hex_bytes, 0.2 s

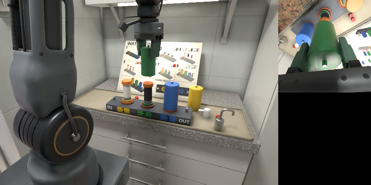R 32 105 600, 0 100 0, -69 0 73, 55. Camera 364, -1 40 91, 100 2 0

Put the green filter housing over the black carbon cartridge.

7FE7F88ED7EB7FC7DF723
